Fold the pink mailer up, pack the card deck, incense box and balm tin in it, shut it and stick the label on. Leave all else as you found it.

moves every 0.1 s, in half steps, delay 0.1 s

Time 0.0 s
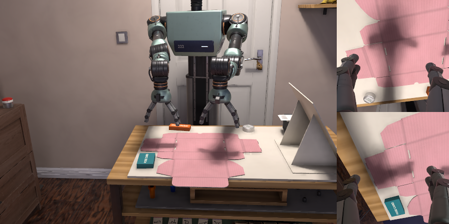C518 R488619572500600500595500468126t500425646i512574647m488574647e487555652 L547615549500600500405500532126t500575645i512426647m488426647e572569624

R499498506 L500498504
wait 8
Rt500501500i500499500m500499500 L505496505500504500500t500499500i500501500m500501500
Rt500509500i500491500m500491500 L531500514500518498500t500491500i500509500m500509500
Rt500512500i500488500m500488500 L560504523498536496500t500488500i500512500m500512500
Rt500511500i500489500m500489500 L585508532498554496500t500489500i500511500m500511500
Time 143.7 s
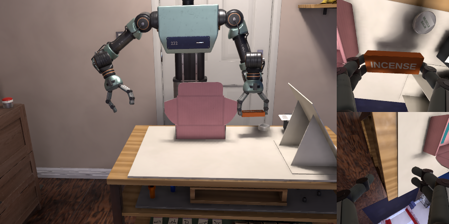C518 R442608599538588470590458491074t500454646i512545647m488545647e403567694 L591616585499599484600501500099t500559646i512443647m488443647e610593664

B499497499
B496489497
B491476494
B486464492
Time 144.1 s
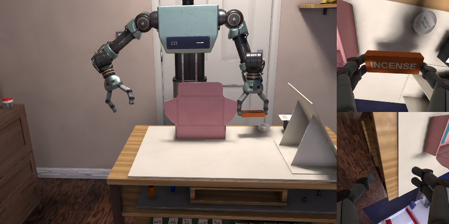C518 R441608600537588470590458490074t500454646i512545647m488545647e402567695 L590617585498599485600501500099t500559646i512443647m488443647e608593664

L489492507498500498500 B482453489
B478444487
B477440486
B476439485
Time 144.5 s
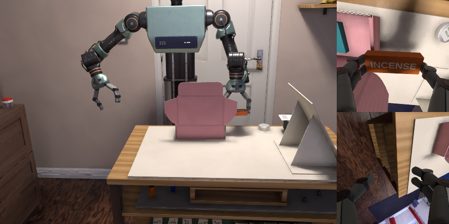C518 R420608612537588469590458488074t500454646i512545647m488545647e384567708 L569616592498599484600501497099t500559646i512443647m488443647e589593671

B477441485
B478445486
B482452489
B486462491
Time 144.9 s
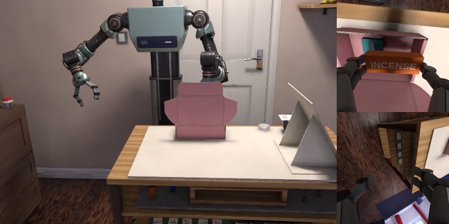C518 R395608627536588468589458484074t500454646i512545647m488545647e361567726 L543616602498599484600501493099t500559646i512443647m488443647e564593680

B489472493
B494485496
hold
hold
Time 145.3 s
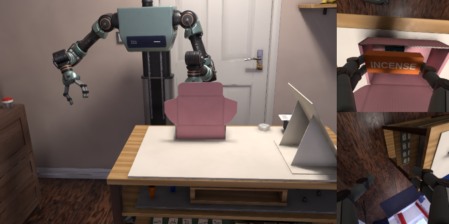C518 R378608638535587467589457482074t500454646i512545647m488545647e350568735 L525616609498599484600500490099t500559646i512443647m488443647e552593685

hold
hold
hold
hold
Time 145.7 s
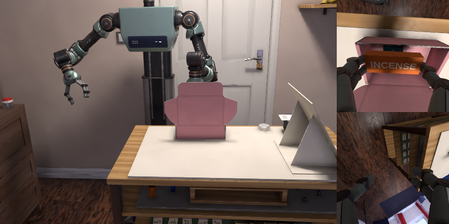C518 R379608637535588467589458482074t500454646i512545647m488545647e350567735 L527617608498599485600501490099t500559646i512443647m488443647e552593685

hold
hold
hold
hold
